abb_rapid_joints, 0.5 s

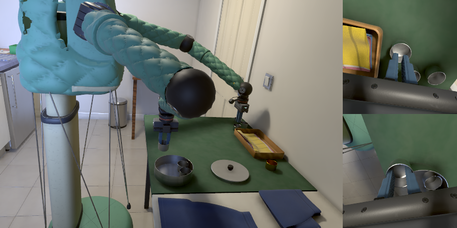R joints 72 60 -118 141 -133 72 1, 383 -227 97, 0 0 -100, 100 0 0, 23. L joints 80 26 -109 71 -91 65 -133, 911 143 76, 0 0 -100, 0 100 0, 9. Torso joints 851. Base. Camera 226 -1238 646, 16 92 -36, 99 -14 9
T_ROB_R: MoveAbsJ [71.6,59.7,-118.5,140.8,-132.6,71.5,0.6], vmax, fine, tool0;
T_ROB_R: g_MoveTo 22.8;
T_ROB_L: MoveAbsJ [80.2,25.8,-109.1,70.7,-91.5,64.8,-132.8], vmax, fine, tool0;
T_ROB_L: g_MoveTo 8.9;
Set_torso [851.4];
Set_base [0.0,0.0,0.0];

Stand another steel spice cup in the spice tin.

T_ROB_R: MoveAbsJ [76.2,71.8,-120.4,138.5,-128.3,66.4,-13.9], vmax, fine, tool0;
T_ROB_R: g_MoveTo 30.5;
T_ROB_L: MoveAbsJ [80.2,25.8,-109.1,70.6,-91.4,64.8,-133.0], vmax, fine, tool0;
T_ROB_L: g_MoveTo 9.4;
